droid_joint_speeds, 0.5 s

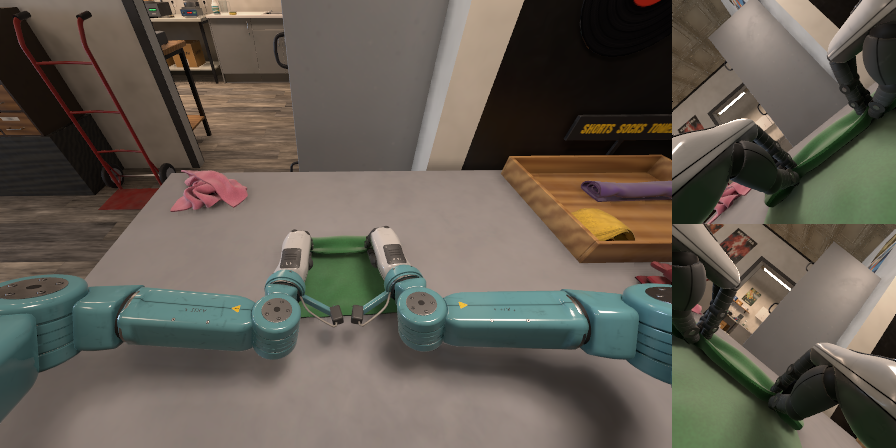R joints 72 35 -97 115 -23 -75 102, 575 -78 851, 66 13 -74, 74 4 67, 0, tips 16 37 125, 23 51 126, 5 51 126. L joints 73 28 -99 113 -21 -87 103, 568 63 849, 66 -6 -75, -75 -4 -66, 0, tips 16 -37 125, 22 -53 126, 7 -52 126. Torso joints 224. Base. Head 0 43. Camera 186 0 1283, 73 0 -68, 0 -100 0

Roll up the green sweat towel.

[0.01, 0.01, 0.01, 0.01, 0.01, 0.00, -0.01, 0.79, -0.006, -0.058, 0.018, 0.003, 0.049, 0.011, -0.002, 0.035, 0.007, -0.01, 0.00, -0.01, 0.00, -0.02, 0.00, 0.01, 1.00, 0.000, 0.000, 0.000, 0.000, 0.000, 0.000, 0.000, 0.000, 0.000, 0.000, 0.000, 0.000, 0.000, 0.00, 0.00]
